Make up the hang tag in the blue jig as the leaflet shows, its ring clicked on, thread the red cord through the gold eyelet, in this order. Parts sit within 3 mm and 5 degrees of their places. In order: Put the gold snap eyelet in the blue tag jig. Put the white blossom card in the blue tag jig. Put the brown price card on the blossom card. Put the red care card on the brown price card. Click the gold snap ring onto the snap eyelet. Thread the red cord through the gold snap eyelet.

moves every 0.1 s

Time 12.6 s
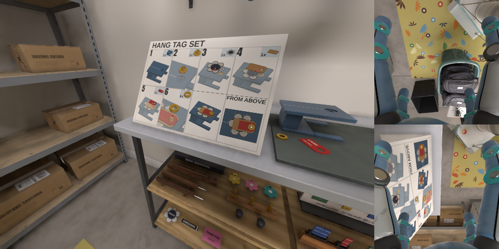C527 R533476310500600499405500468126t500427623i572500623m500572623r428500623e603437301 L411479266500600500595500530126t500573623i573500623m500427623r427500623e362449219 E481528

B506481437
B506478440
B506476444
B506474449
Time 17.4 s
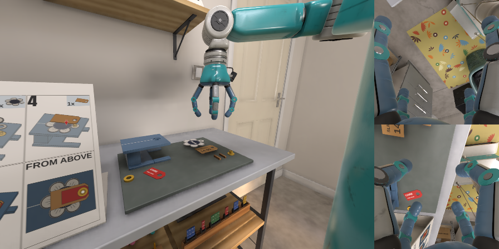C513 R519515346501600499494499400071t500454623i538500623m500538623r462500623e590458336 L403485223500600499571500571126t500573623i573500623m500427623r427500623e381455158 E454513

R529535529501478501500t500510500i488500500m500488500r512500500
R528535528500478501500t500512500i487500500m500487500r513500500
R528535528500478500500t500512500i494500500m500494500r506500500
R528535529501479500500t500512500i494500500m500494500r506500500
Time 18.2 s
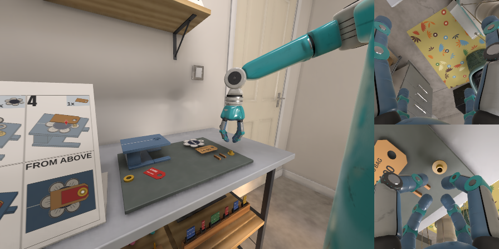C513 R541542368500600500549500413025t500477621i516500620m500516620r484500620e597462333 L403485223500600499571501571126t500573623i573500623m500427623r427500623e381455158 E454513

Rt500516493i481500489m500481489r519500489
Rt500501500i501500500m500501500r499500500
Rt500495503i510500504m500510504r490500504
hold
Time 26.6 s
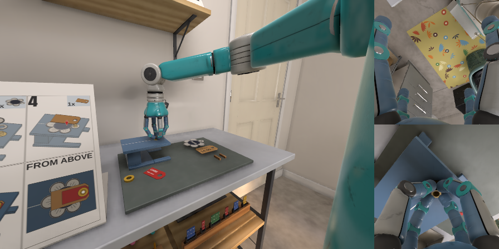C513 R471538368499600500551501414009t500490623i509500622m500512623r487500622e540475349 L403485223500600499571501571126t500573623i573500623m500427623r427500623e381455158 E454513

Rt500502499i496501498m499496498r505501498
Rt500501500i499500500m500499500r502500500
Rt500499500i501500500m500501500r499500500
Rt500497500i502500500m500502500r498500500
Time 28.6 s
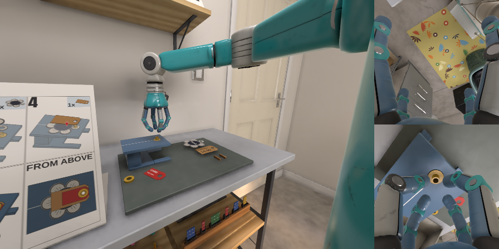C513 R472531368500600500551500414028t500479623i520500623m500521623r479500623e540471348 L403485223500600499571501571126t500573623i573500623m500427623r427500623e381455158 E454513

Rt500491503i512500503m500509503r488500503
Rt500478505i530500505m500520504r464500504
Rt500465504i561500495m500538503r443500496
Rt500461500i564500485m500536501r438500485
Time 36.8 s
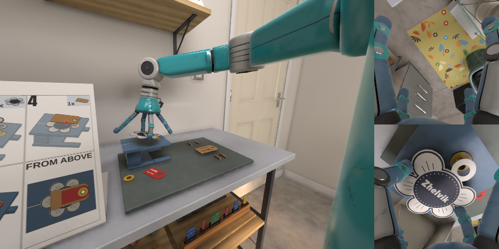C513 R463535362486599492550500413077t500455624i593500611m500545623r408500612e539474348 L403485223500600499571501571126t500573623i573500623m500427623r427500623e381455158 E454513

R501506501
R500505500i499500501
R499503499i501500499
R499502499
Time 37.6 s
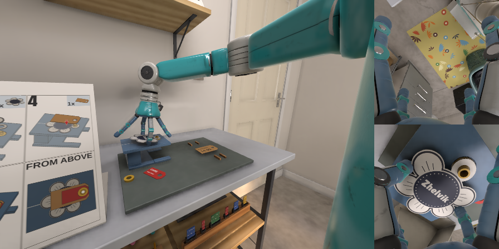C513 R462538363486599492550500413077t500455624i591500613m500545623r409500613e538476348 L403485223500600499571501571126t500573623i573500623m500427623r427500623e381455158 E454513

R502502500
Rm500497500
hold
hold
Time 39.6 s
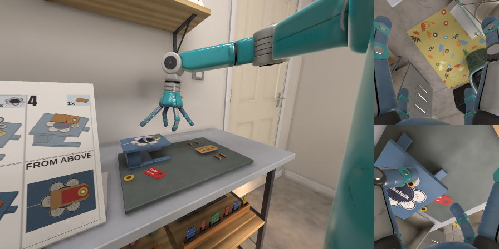C513 R486530368492600496550500413059t500464617i596500609m500536617r404500609e556469349 L403485223500600499571500571126t500573623i573500623m500427623r427500623e381455158 E454513

R553511512502500496500t500502500i499500500m500498501r501500501
R552517512502500496500t500499500i500500499m500499498r500500499
R550520512501500497500t500500501m500498499r501500500
R550522512501500497500t500499501i501500500m500497498r502500501
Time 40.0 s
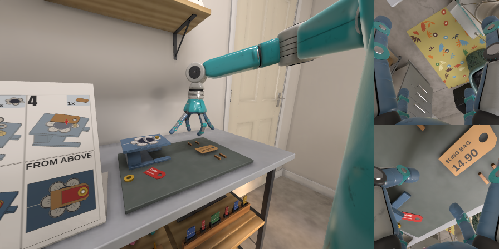C513 R509537374497600498550500413056t500464617i593500611m500534615r406500611e572469346 L403485223500600499571500571126t500573623i573500623m500427623r427500623e381455158 E454513

R543520510502500497500t500501499i503500497m500501500r498500498
R533515507502500497500m500501500e516497494
R520509504r497500497e509496496
R508504502t500500499r497500497
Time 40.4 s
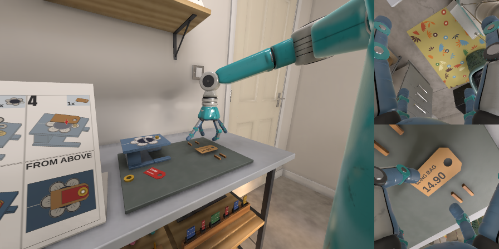C513 R521543376500600500550500413056t500465616i596500609m500534615r407500612e580468343 L403485223500600499571501571126t500573623i573500623m500427623r427500623e381455158 E454513

Rr497500497
Rr497500497
Rr495500495
R500506500
R500517501
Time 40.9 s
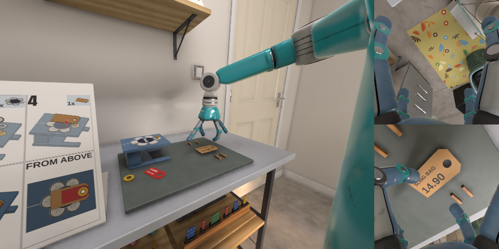C513 R521544377500600500550500413056t500465615i596500608m500534615r407500611e580469343 L403485223500600499571501571126t500573623i573500623m500427623r427500623e381455158 E454513

R500524501r497500497
R500525501r497500497
R500521500500499500500
R501516499
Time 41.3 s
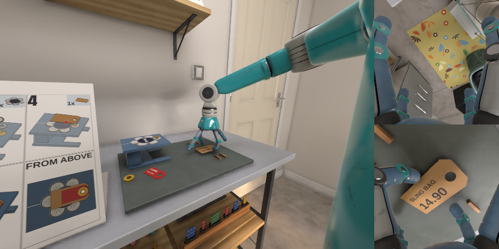C513 R521554377500600500550499414056t500465615i596500608m500534615r407500612e578473345 L403485223500600499571501571126t500573623i573500623m500427623r427500623e381455158 E454513

R500509500
hold
hold
hold
Rt500505496m500495496
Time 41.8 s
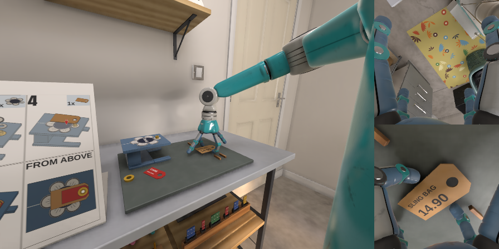C513 R521556377500600500551500414056t500465615i596500608m500534615r407500612e578474345 L403485223500600499571501571126t500573623i573500623m500427623r427500623e381455158 E454513

hold
hold
Rm500496499
Rt500501500m500496500
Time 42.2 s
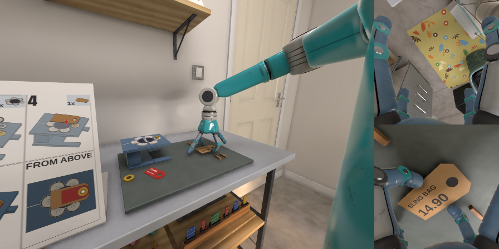C513 R521556377500600500551500414046t500470611i596500608m500529612r407500612e578474345 L403485223500600499571501571126t500573623i573500623m500427623r427500623e381455158 E454513

Rt500501500m500496500
Rm500499500
Rt500500501i499500501m500496498r497500497
Rt500502500i497500503m500494497r499500499
Ri496500503r501500500
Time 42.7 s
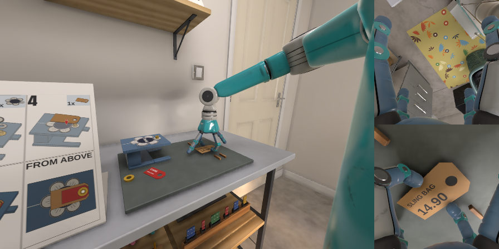C513 R521555377500600500551500414044t500469612i596500609m500527611r408500612e578474345 L403485223500600499571501571126t500573623i573500623m500427623r427500623e381455158 E454513

Rt500504498i495500504r501500501
Rt500505498i495500504m500494498r501500501
Rt500506497i495500504m500493497r501500501
Ri495500504m500492497r502500502
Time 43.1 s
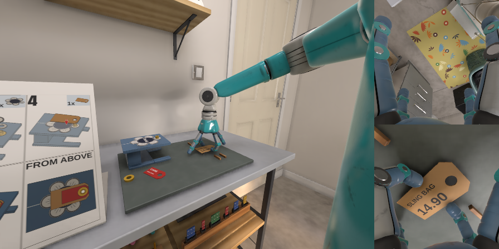C513 R521555377500600500551500414044t500470612i590500613m500527611r410500614e578474345 L403485223500600499571501571126t500573623i573500623m500427623r427500623e381455158 E454513

R501500499t500506497i494500504m500491496r503500502
R501496499i494500504r504500502
R500490500
R500484500i494500503r505500503
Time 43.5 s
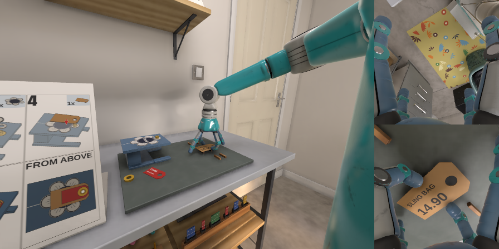C513 R521553377500600500551500414044t500470612i584500618m500527611r415500617e578473345 L403485223500600499571501571126t500573623i573500623m500427623r427500623e381455158 E454513

R500481499i495500503r506500503
R500479499
R500483500i495500502r506500503
Ri497500501r505500503
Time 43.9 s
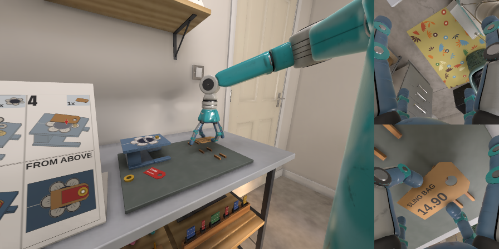C513 R521545377500600500551500414044t500470612i579500621m500527611r421500620e580470344 L403485223500600499571501571126t500573623i573500623m500427623r427500623e381455158 E454513

R501499500
Ri499500501
hold
R495498497
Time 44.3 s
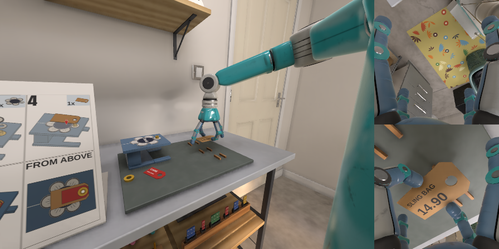C513 R521544377500600500551500414044t500470612i576500622m500527611r424500622e580470344 L403485223500600499571501571126t500573623i573500623m500427623r427500623e381455158 E454513

R485493494500500501500
R473486489499500502500e487495504
R463480485498501503500
R456478482498501503500t500507497i501500499r500500499
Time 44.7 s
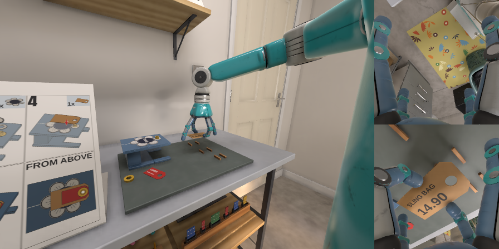C513 R510539373497600498550500413044t500470612i576500622m500527611r424500622e575469345 L403485223500600499571501571126t500573623i573500623m500427623r427500623e381455158 E454513

R454480482498500504500
R453484482498500504500
R452492481498500504500i499500500m500491497
R451498480498500504500e465502504
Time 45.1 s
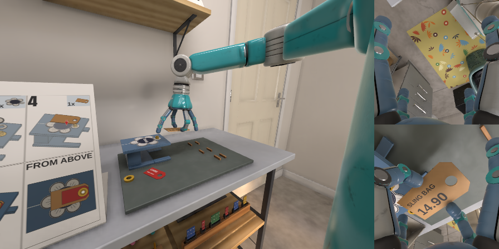C513 R489532365492600495550500413044t500470612i576500621m500527611r425500621e561470348 L403485223500600499571501571126t500573623i573500623m500427623r427500623e381455158 E454513

R451503480499500504500
R457505482499500504500
R467504487499500503500
R481503492499501502500
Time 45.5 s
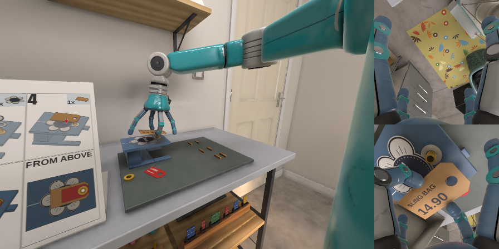C513 R470532358487599493550501413044t500470612i575500622m500527612r424500621e547471349 L403484223500600500571501571126t500573623i573500623m500427623r427500623e381454158 E454513

R493501496
hold
hold
R499505508500499500500
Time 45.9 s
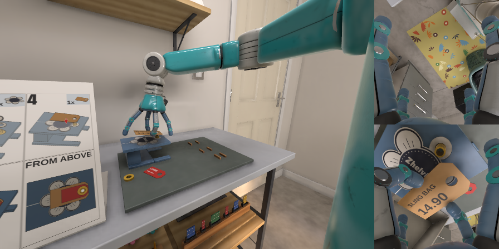C513 R468532358486599493549501413044t500470612i575500622m500527612r424500621e545472349 L403484223500600499571501571126t500573623i573500623m500427623r427500623e381454158 E454513

R497509516
R496509517499499500500
R497507512
R499506506
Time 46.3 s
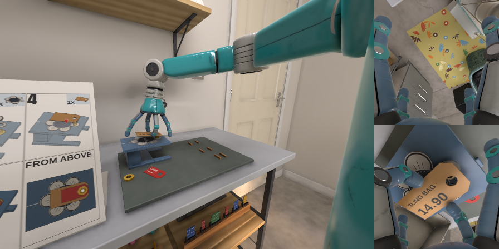C513 R466536364486599492551500414044t500470612i575500622m500527612r424500621e542475349 L403484223500600499571501571126t500573623i573500623m500427623r427500623e381454158 E454513

R500506502
R500505500
R499503498
R499503498
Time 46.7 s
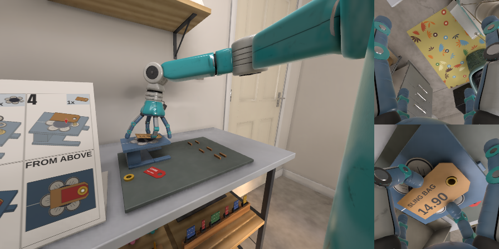C513 R466538364486599492550500414044t500470612i575500622m500527612r424500621e541476349 L403484223500600499571501571126t500573623i573500623m500427623r427500623e381454158 E454513

R500504499
R501506500
R501506500
hold
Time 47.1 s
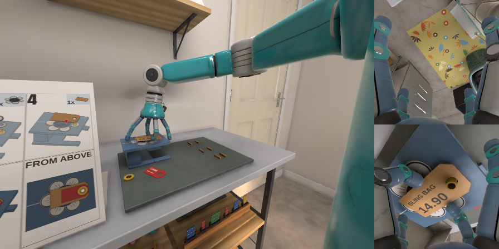C513 R466540365486599492551500414044t500470612i575500622m500527612r424500621e541477349 L403484223500600499571501571126t500573623i573500623m500427623r427500623e381454158 E454513

hold
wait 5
Rt500505497r500500501
Rt500503499m500495498
Rt500500501m500501500r501500500
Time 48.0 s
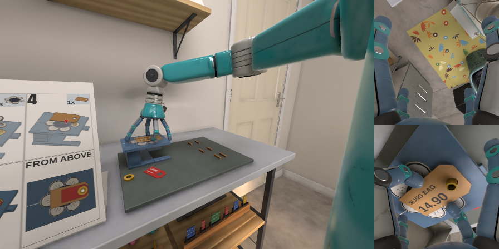C513 R466540365486599492551500414043t500471611i575500622m500527612r424500622e541477349 L403484223500600499571501571126t500573623i573500623m500427623r427500623e381454158 E454513

Rt500498502m500502500r501500500
Rt500497503m500504500
Rt500496504i505500498m500508503r494500497
R501501499t500498501i510500495r489500494
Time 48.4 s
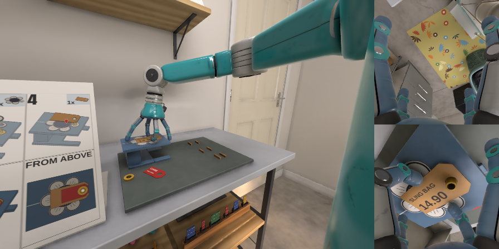C513 R466539365486599492550500414050t500469614i577500621m500532613r423500621e541477349 L403484223500600499571501571126t500573623i573500623m500427623r427500623e381454158 E454513

Rt500498500i510500495
Rt500498499i507500496m500502501r493500496
R501496500
R501487499t500500499m500502501e499490500
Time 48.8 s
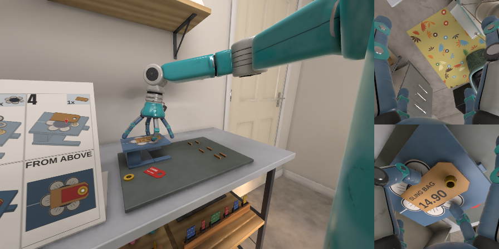C513 R466538365486599492550500414054t500467614i585500617m500534615r414500616e541477349 L403484223500600499571501571126t500573623i573500623m500427623r427500623e381455158 E454513

R500481499t500500501i504500497r496500498e501486500
R501480499i507500495m500500499r494500496
R501487500t500499501i508500494m500499500r493500495
R500494500i507500495r494500495
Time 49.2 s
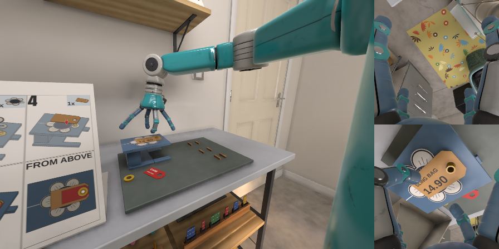C513 R466531365486599492550500414055t500467615i592500612m500535615r408500612e542473349 L403485223500600499571501571126t500573623i573500623m500427623r427500623e381455158 E454513

Ri505500496r495500496
hold
Ri501500499m500499499r498500498
R503500494500503499500t500503497m500498498r499500499
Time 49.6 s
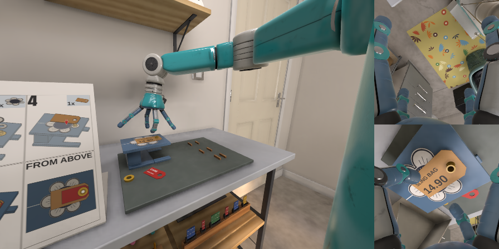C513 R466531364486599492550500413054t500466614i594500610m500534615r405500609e542473349 L403485223500600499571501571126t500573623i573500623m500427623r427500623e381455158 E454513

R506499486501508498500t500503499m500496499r501500500
R509497476502514497500t500502498m500498497r499500499
R512497467502519496500t500501500m500498499r499500500
R514500461502522495500t500502500i501500499m500495498r500500501
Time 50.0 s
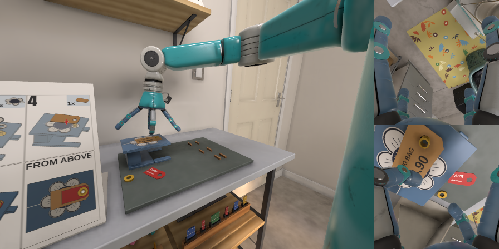C513 R470530353490599497529500404048t500469613i594500610m500531612r404500608e546470349 L403485223500600499571501571126t500573623i573500623m500427623r427500623e381455158 E454513

R515504459501523494500t500500499i502500498m500501500r499500500
R514513462500522494500t500501500i501500499m500497499r501500501e498494499
R512522466500521495500t500499499i503500497m500502499r500500499e497500500
R510523474500517496500r500500499
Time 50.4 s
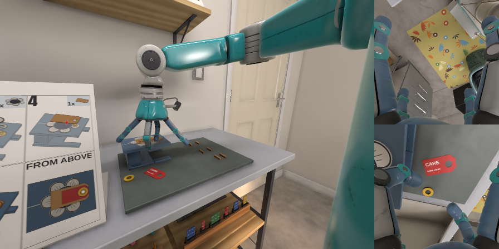C513 R476537337498600500497500400046t500469612i594500611m500529611r405500609e546468349 L403485223500600499571501571126t500573623i573500623m500427623r427500623e381455158 E454513

R507519482499511497500r499500499
R504511489500506498500i502500498
R502505495r500500501
Rr500500501
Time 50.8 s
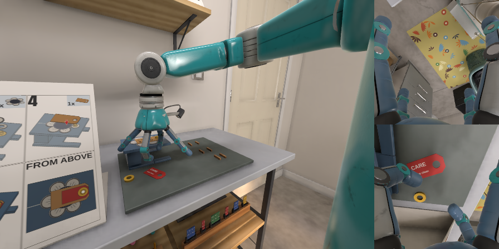C513 R477541333500600500489500401049t500469612i593500611m500531611r403500608e544470349 L403485223500600499571501571126t500573623i573500623m500427623r427500623e381455158 E454513

hold
Ri502500498
R501507500
R502516500499500501500
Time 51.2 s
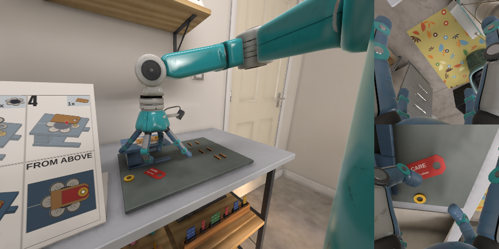C513 R477543333500600500489500401049t500469612i592500612m500531611r405500610e544471349 L403485223500600499571501571126t500573623i573500623m500427623r427500623e381455158 E454513

R503525501i502500498r498500498
R503530503500499501500
R500529504i502500498
R497523507i502500498
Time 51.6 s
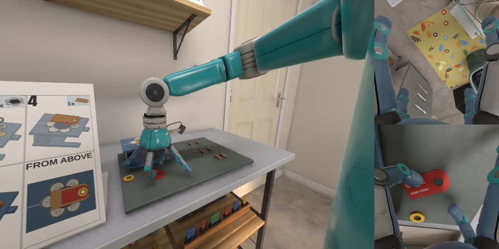C513 R477554335499600499490499401049t500469612i591500613m500531611r405500610e544477349 L403485223500600499571501571126t500573623i573500623m500427623r427500623e381455158 E454513

R497516507i502500498
R498511503
R500507500
Ri504500497
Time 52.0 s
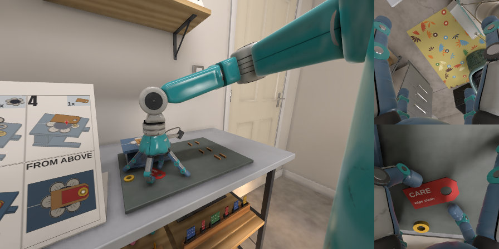C513 R476558337500600500490500400049t500469611i591500613m500531611r405500610e543480349 L403485223500600499571500571126t500573623i573500623m500427623r427500623e381455158 E454513

Ri504500496
Ri506500495m500499500r499500499
Rt500509500i504500496m500491500
Rt500511500i503500497m500488500
Rt500510500
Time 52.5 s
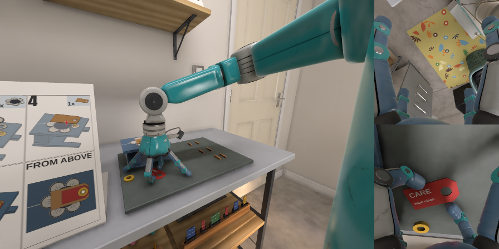C513 R476558337499600500490500400036t500475611i595500610m500525611r406500610e543480349 L403485223500600499571501571126t500573623i573500623m500427623r427500623e381455158 E454513

Rm500495500
Rt500500499i502500498m500499499
Rt500501499i501500500m500496498r501500500
Ri499500501r502500502
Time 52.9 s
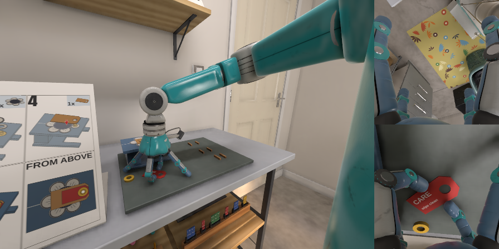C513 R476558337499600500490500400032t500477611i594500610m500522611r407500611e543480349 L403485223500600499571501571126t500573623i573500623m500427623r427500623e381455158 E454513

Rt500502499i497500502r503500502
Ri496500503
hold
Ri495500504r504500503
R501500500r505500504
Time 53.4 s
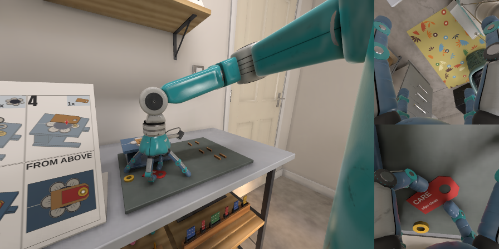C513 R476558337499600500490500401032t500477611i593500611m500522611r409500612e543480349 L403485223500600499571501571126t500573623i573500623m500427623r427500623e381455158 E454513

R501497500
R501495499i495500504
R502493497
R503489495
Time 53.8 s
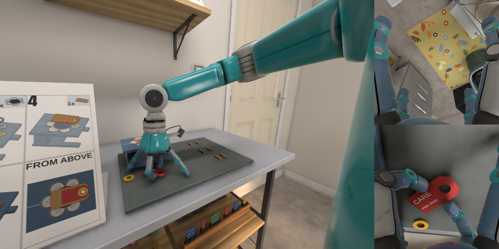C513 R477556336499600500490500401031t500477611i588500615m500522611r413500616e543479349 L403485223500600499571501571126t500573623i573500623m500427623r427500623e381455158 E454513

R505484493e504488500
R504483494e503484500
R503484497e504489500
R501488499i501500499m500496498e503494500
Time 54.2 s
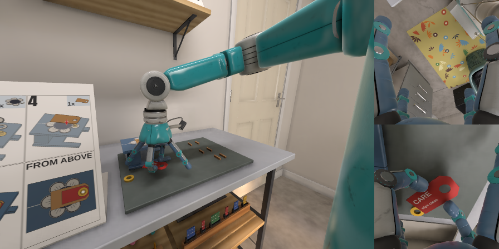C513 R478549334499600500490500401031t500477611i588500616m500522611r413500616e545474349 L403485223500600499571501571126t500573623i573500623m500427623r427500623e381455158 E454513

Re501497500
hold
Ri499500501
hold
